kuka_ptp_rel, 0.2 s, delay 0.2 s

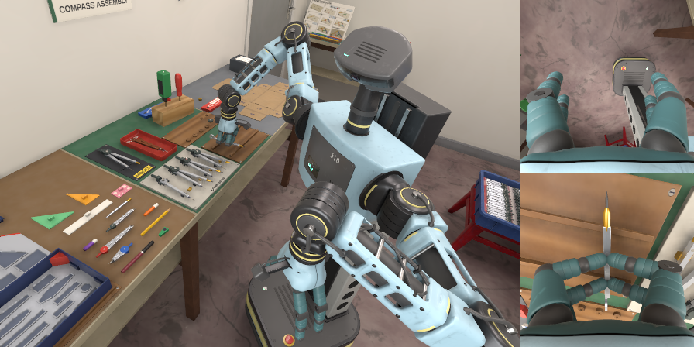R joints 28 134 -61 134 100 -52 -42, 225 -479 21, -5 -9 -99, 63 77 -11, 0, tips 19 -7 109, 19 7 109, -19 7 109, -19 -8 109. L joints 91 72 -62 120 106 -115 142, 369 289 208, 1 0 -100, 0 -100 0, 112, tips 19 66 131, 19 -66 131, -19 -66 131, -19 66 131. Torso joints 597. Base. Camera 597 520 731, -37 -69 -62, -91 39 11

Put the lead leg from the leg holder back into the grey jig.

R: PTP_REL {A1 -4.15, A2 -1.44, A3 2.86, A4 -0.42, A5 -3.00, A6 -4.26, A7 5.94}
